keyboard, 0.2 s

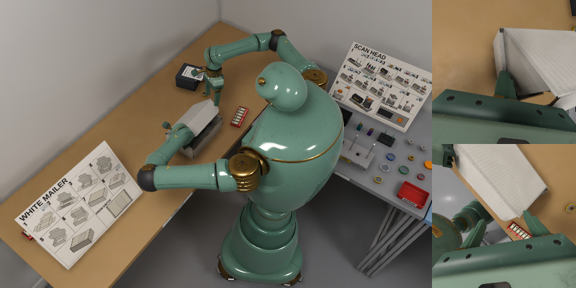R -15 1223 1155, -6 97 -24, -44 19 88, 81. L -155 1350 997, -10 88 46, 79 -21 58, 0. Base. Camera 2301, 0 81 59, 100 0 0

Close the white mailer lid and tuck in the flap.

R> a10 f2 s11 i1 q7 l2 z9
